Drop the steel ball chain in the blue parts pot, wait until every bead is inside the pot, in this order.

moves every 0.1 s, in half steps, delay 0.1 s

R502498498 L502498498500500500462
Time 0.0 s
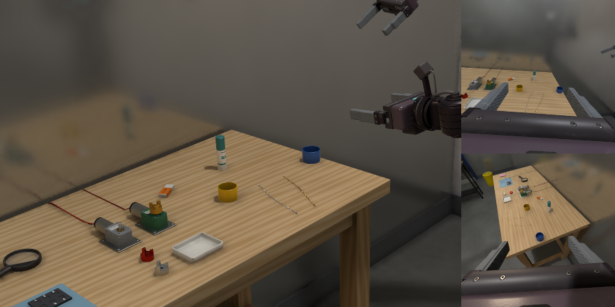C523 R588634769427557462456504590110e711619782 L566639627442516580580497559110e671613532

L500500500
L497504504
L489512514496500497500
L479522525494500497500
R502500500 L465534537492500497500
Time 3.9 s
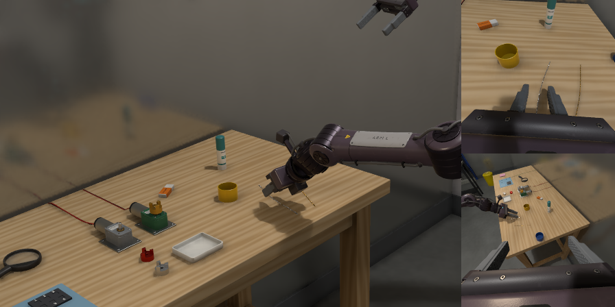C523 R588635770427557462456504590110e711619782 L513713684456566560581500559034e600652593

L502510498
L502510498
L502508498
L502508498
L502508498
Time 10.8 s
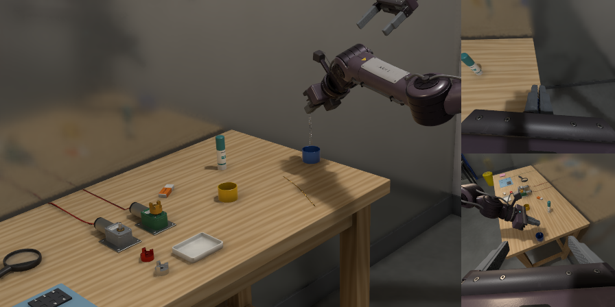C523 R588634769427557462456504590110e711619782 L542684746460566563584500554002e598639631

L503536496e509524506
L503538496
L503538496
L502536498
L502538498
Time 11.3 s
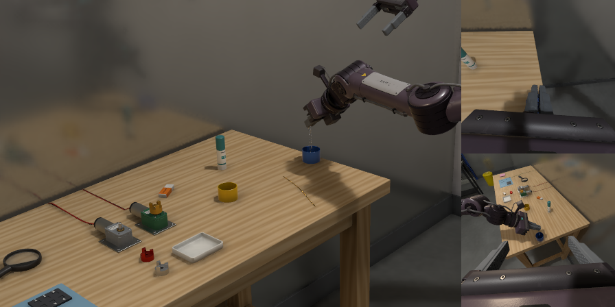C523 R588634770427557462456504590110e711619782 L542694746460566563584500554002e600645631

L502538498
L503538496
L505534497
L503528496
L503522496
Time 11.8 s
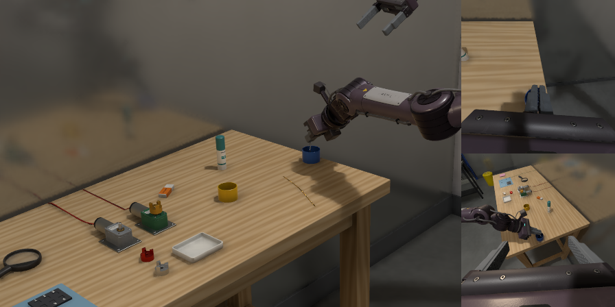C523 R588635770427557462456504590110e711619782 L542705746460566563584500554002e602649633

L503514496
L502506498
L502500498
hold
hold
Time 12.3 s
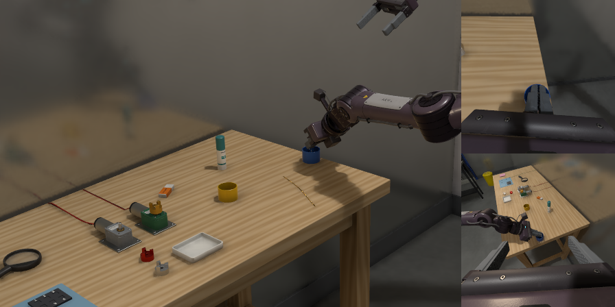C523 R588635770427557462456504590110e711619782 L542708746460566563584500554002e603649633

L503498496502500500516
hold
hold
L502496498
hold
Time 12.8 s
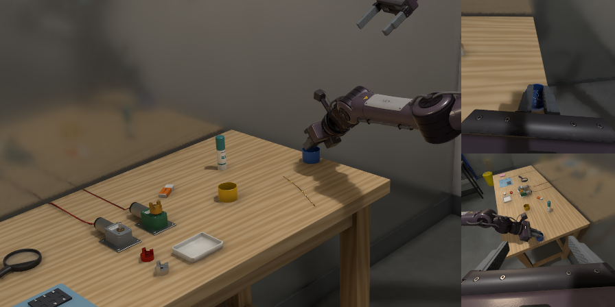C523 R588634769427557462456504590110e711619782 L542708746460565564584499554018e603650633

L502492498
L503486496500500500540
L506468491500500500540
L509448485500500502540
L517436474500500502540
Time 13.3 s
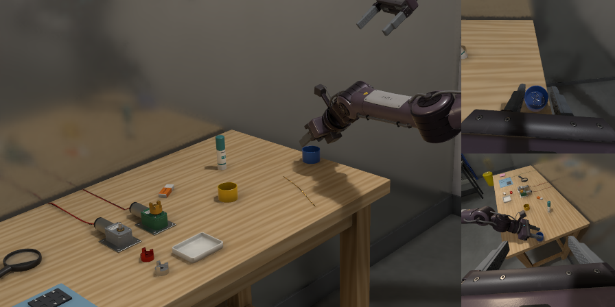C523 R588635770427557462456504590110e711619782 L543702744459565564584500554061e601648629

L525436464500500500540
L528442456500500500535
L530452455
L523468463
L514484478
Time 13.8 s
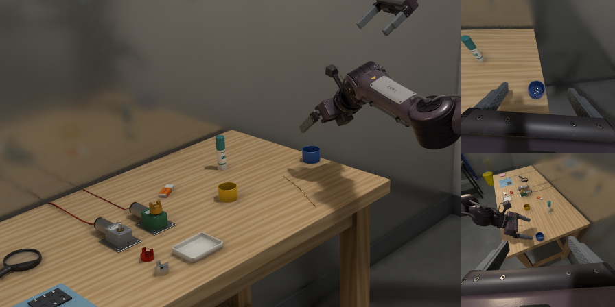C523 R588634769427557462456504590110e711619782 L549688734459565564584500554110e597646615

L508494491
hold
hold
hold
hold
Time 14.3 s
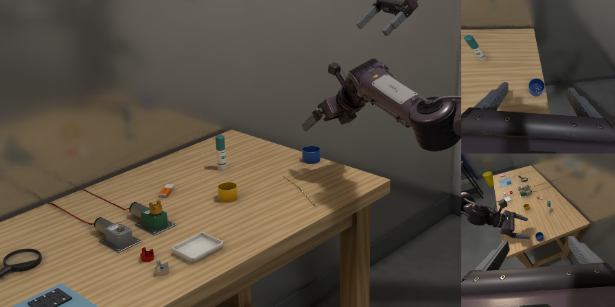C523 R588635770427557462456504590110e711619782 L550687733459565564584500554110e597646614

hold
hold
hold
hold
hold
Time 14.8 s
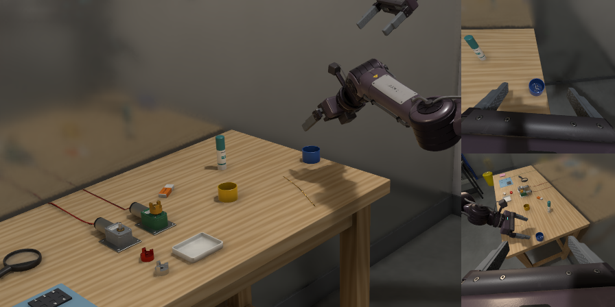C523 R588635770427557462456504590110e711619782 L550687733459565564584500554110e597646614

hold
hold
hold
hold
hold
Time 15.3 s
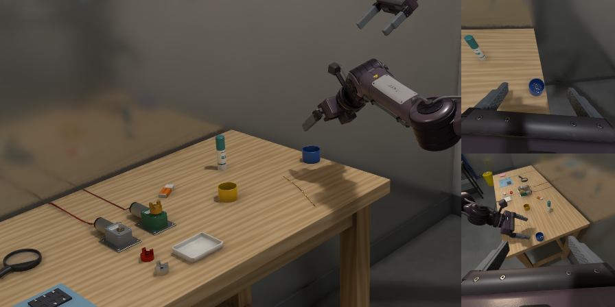C523 R588634770427557462456504590110e711619782 L550687733459565564584500554110e597646614

hold
hold
hold
hold
hold
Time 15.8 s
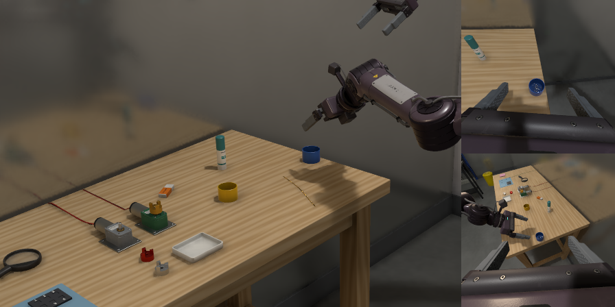C523 R588634770427557462456504590110e711619782 L550687733459565564584500554110e597646614

done
